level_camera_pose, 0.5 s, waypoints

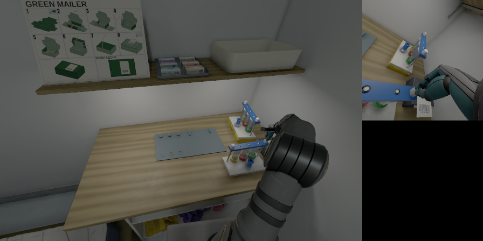R 447 532 496, 1 100 1, 41 -1 91, 0, tips 12 34 104, 18 41 105, 4 40 104. Base. Camera 711, 0 64 77, 100 0 0
R612633374501600501541499591000t500500500i500500500m500500500 B500500500

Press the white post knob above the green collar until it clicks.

R612637374500600500541500591000t501509497i499494498m500498499
